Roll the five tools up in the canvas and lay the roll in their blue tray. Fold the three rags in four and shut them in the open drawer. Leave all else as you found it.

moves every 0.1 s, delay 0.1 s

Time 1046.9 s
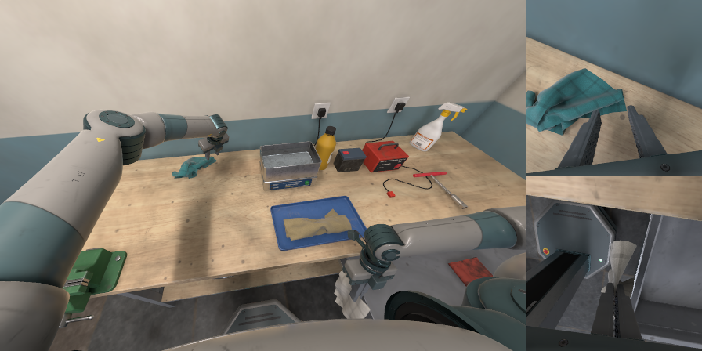C549 R575678274499595469599505513004e653580289 L433658425468588535575500566045e417562333 E492548

hold
R503500499
R509500500501500500500
R516501501502500500500
R523502502
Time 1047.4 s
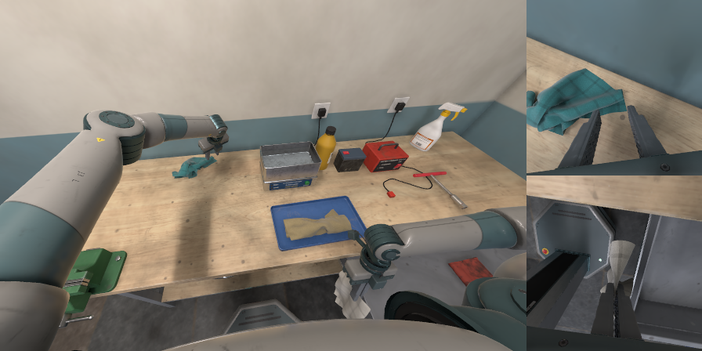C549 R576678274500595469599505513004e653579288 L433658425468588535575500566045e417562333 E492548

R526502502503500499500
R529503502503500499500
R528503503504500499500
R528504503504500499500
R527504503505500499500
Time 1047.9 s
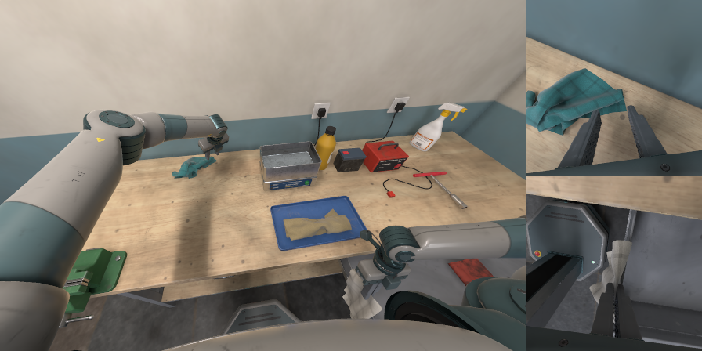C549 R586679275500596472599504513004e658572278 L433658425468588535575500566045e417562333 E492548

R526505502506500498500
R525506502507500498500
R524508502507500498500
R524510502507500499500
R523511502507500499500
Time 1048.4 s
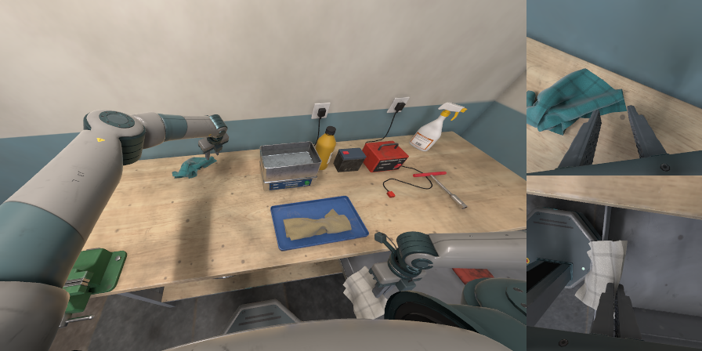C549 R598682277502598480599501513004e662566269 L433658425468588535575500566045e417562333 E492548

R521513503507500500500
R520516502506500500500
R519518502506500500500
R519519502505500500500
R519518502505500501500
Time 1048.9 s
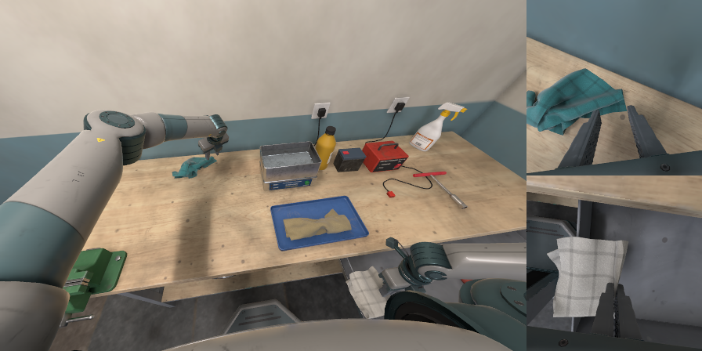C549 R606688278502599488599500513004e663563264 L433658425468588535575500566045e417562333 E492548

R519516502505500501500
R521513502505500501500
R523510502
R527509503503500500500
R529507503503500500500
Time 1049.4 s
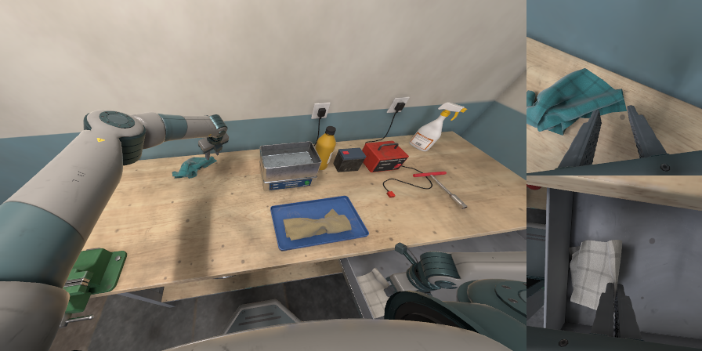C549 R616695279501600496599500513004e664562261 L433658425468588535575500566045e417562333 E492548

R530506503503500500500
R529505503503500500500
R526505503
R522504502502500500500
R515502502
